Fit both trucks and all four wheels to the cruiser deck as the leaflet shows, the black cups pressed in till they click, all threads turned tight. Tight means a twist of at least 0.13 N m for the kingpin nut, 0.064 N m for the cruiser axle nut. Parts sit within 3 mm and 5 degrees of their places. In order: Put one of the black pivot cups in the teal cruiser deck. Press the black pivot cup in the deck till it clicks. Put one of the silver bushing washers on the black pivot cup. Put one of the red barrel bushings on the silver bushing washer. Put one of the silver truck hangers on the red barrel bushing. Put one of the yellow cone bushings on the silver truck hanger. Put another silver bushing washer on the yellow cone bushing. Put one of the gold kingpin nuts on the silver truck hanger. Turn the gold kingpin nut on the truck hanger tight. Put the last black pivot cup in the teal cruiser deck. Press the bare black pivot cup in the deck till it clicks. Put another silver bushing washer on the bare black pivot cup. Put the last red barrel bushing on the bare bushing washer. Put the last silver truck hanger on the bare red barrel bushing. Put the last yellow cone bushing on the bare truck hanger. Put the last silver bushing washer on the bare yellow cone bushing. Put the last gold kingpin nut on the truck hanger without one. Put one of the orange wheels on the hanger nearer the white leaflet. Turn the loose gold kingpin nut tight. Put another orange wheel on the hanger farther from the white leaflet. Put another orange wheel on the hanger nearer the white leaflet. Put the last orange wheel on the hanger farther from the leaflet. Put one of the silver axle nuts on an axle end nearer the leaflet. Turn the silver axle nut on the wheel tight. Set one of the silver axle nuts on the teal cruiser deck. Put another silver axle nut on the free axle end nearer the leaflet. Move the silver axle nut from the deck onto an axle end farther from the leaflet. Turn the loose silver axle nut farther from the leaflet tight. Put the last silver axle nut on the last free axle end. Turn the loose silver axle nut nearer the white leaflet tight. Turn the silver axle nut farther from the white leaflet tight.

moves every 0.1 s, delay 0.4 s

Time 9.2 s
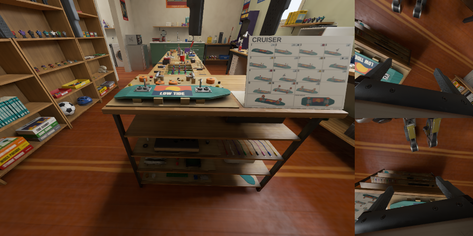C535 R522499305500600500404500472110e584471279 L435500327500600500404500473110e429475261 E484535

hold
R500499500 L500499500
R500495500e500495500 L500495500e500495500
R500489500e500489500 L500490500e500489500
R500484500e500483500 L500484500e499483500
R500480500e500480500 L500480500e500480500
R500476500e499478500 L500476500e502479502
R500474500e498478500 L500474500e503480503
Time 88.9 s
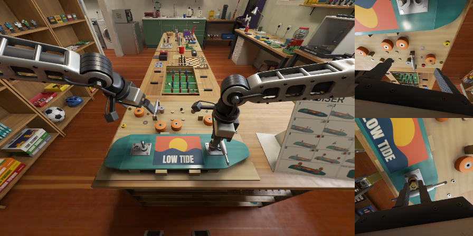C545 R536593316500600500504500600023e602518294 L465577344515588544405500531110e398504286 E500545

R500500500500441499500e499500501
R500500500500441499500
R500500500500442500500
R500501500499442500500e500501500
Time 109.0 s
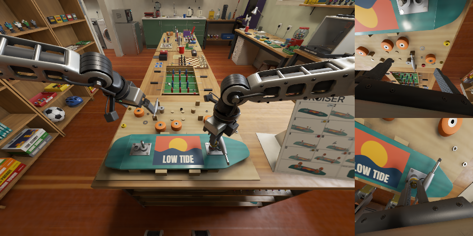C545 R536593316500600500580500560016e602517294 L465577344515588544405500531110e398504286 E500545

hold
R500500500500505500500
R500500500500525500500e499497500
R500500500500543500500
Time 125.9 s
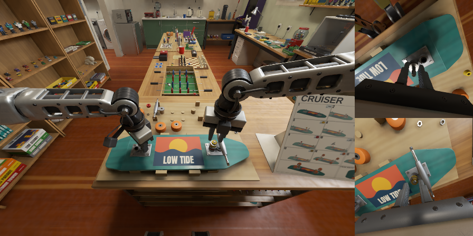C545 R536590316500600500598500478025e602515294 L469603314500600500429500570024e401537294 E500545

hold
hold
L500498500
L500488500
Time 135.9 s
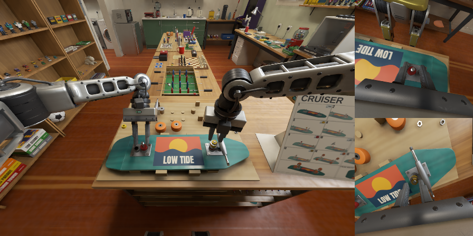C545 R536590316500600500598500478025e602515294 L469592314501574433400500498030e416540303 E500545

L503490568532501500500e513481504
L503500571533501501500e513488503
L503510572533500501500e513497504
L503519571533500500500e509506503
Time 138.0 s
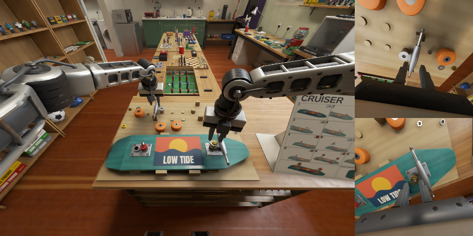C545 R536590316500600500598500478025e602515294 L472601381500597526400500500030e431533309 E500545

hold
hold
L500499501500500500470
hold
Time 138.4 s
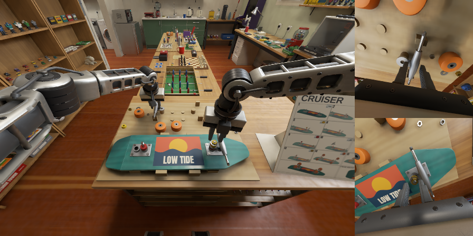C545 R536590316500600500598500478025e602515294 L472607381500597526400500500030e433537309 E500545

L500500500
hold
hold
hold
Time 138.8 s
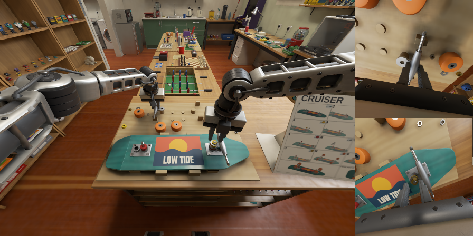C545 R536590316500600500598500478025e602515294 L473607381500597526400500500020e433537309 E500545

L500494500
L500487498
L499477491
L497470482
L494465470
L493464460
L493468453
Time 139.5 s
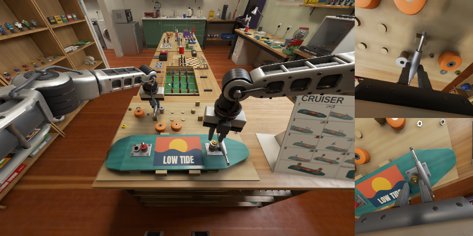C545 R536590316500600500598500478025e602515294 L472604381500597526400500500020e432535309 E500545

L492473449
L491479446
L491484444499499500500
L491491443
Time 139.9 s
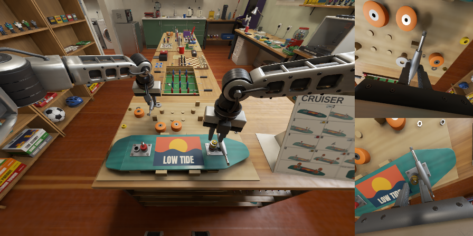C545 R536590316500600500598500478025e602515294 L470590369500596526400500500020e419525305 E500545

L491497442e475493479
L491506443
L491514447
L494518460
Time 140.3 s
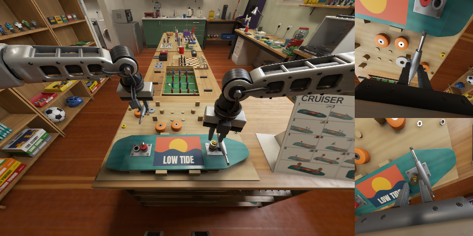C545 R536590316500600500598500478025e602515294 L467581346500596526400500500020e404519296 E500545

L497517475
L499511488
hold
hold
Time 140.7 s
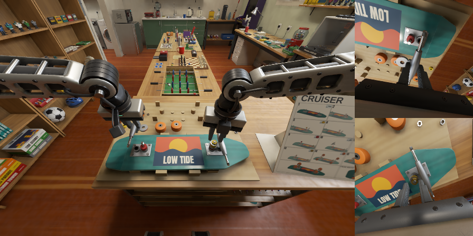C545 R536590316500600500598500478025e602515294 L463583322500596526400500499020e394519288 E500545

hold
L500503500500499501500
L499506501
L499506501501499501500
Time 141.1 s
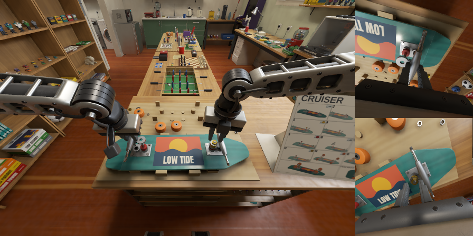C545 R536590316500600500598500478025e602515294 L462588315500597525400500499020e392521286 E500545

L500505500
L501505499
L500506500
L500504500
hold
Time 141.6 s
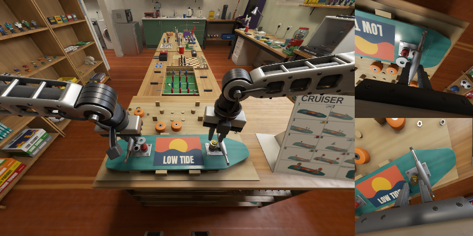C545 R536590316500600500598500478025e602515294 L461590316498596526400499498020e393522287 E500545

hold
L500504500
L500510500
L500512500
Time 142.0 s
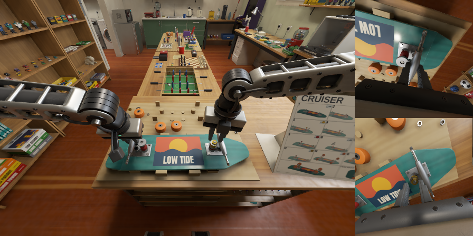C545 R536590316500600500598500478025e602515294 L461592316498596526400499498020e393523288 E500545

L500510500
L500507499
L500505500
hold
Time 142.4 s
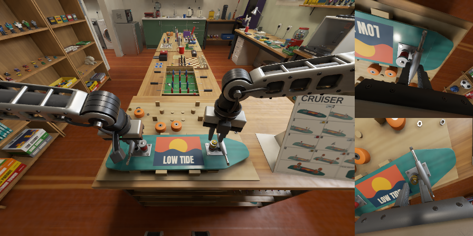C545 R536590316500600500598500478025e602515294 L461594316498596526400498498020e394524288 E500545

hold
L500501500499500500510
L500501500499500500507
hold
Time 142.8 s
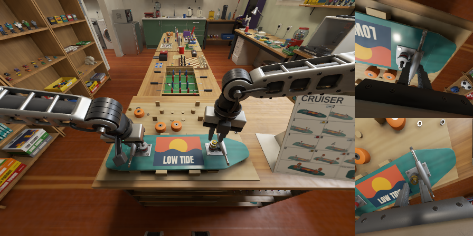C545 R536590316500600500598500478025e602515294 L461598316498596526400499498020e394526289 E500545

hold
L500498500
L500485500
L498473502500499500508e499484496
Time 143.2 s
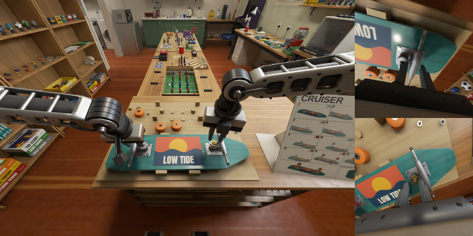C545 R536590316500600500598500478025e602515294 L462598316498597526400499498027e394526288 E500545

L491474512499495499500
L482483524497489497500
L472496536494481495500
L467506544492475494500
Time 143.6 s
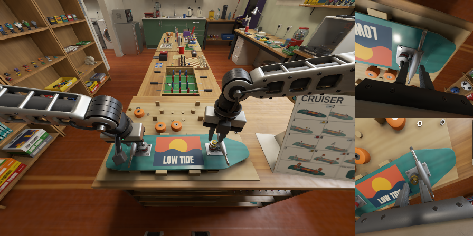C545 R536590316500600500598500478025e602515294 L461595316498597525400499498027e394525288 E500545

L465517546491471495500
L466524544491471496500
L469532540491471497500
L472536536492472498500
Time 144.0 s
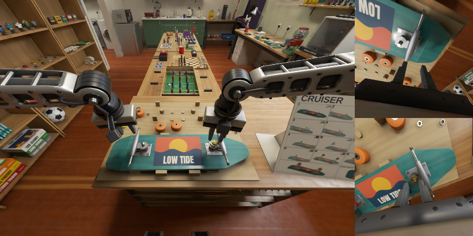C545 R536590316500600500598500478025e602515294 L454588325498598521402502481035e390522284 E500545

L480533527495480499500
L488526516498489500500
L495514507499495500500
hold
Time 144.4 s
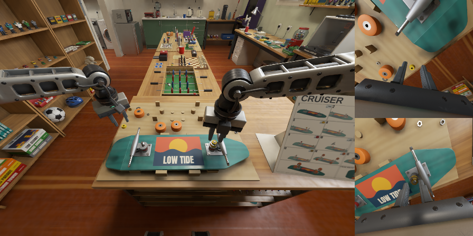C545 R536590316500600500598500478025e602515294 L440598344500600506419503441035e393527288 E500545

hold
L500500500
L500501501
L500506502e504499504
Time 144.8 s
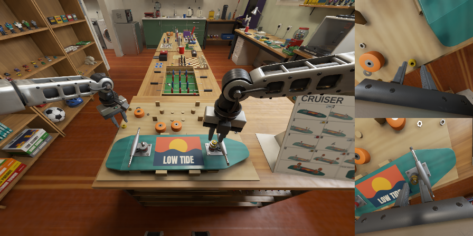C545 R536590316500600500598500478025e602515294 L433608352500600500433500426035e398533293 E500545

L500512503
L500515503
L500515501
L500510500
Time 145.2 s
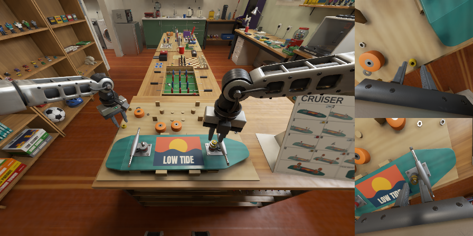C545 R536590316500600500598500478025e602515294 L433609353500600500433500425035e398533293 E500545

L500506500
L500503500
hold
hold
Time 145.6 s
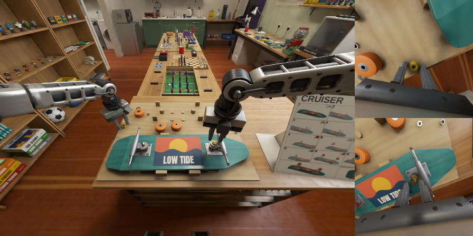C545 R536590316500600500598500478025e602515294 L434615353500600500433500426035e400535294 E500545

L500501500500500500485
hold
hold
hold
hold
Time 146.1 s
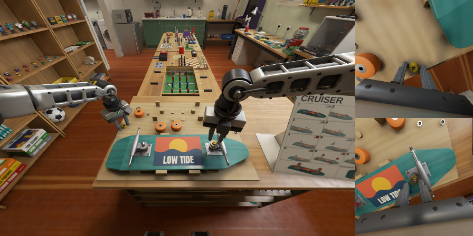C545 R536590316500600500598500478025e602515294 L433616353500600500433500426030e400536294 E500545

hold
L500495500
L501488499500499500500
L508477492500494500500
L517469482500488500500
L527462472500480500500
L535461463500472500500
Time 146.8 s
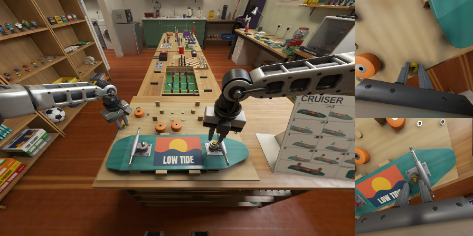C545 R536590316500600500598500478025e602515294 L434614353500600500433500425024e400534294 E500545

L540465458499469500500
L542471455499469499500
L544479453499468499500e508485505
L544486453499470500500
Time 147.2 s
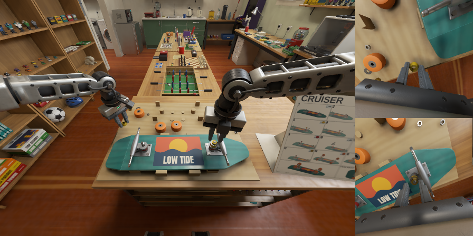C545 R536590316500600500598500478025e602515294 L442600344500600501452501412024e396527291 E500545

L536497462499478500500
L524505474500487500500
L512506487
hold
